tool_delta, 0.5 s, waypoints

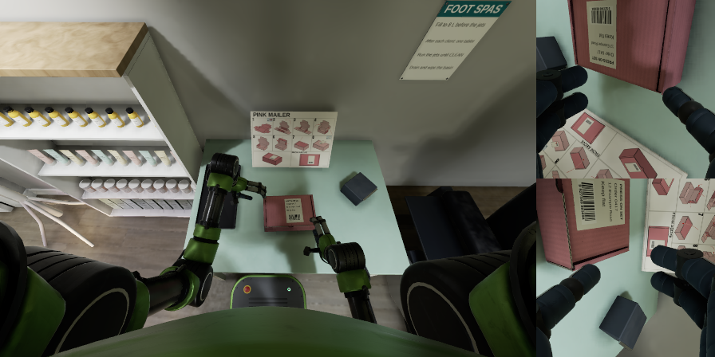R 178 774 236, -17 57 80, -12 -82 56, 40, tips 0 -29 145, 12 28 147, -12 28 147. L -49 775 366, 64 77 -3, -77 64 4, 60, tips 0 39 145, 12 -38 146, -12 -38 146. Base. Head 0 60. Camera 976, 0 87 50, 100 0 0

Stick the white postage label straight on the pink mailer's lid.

done
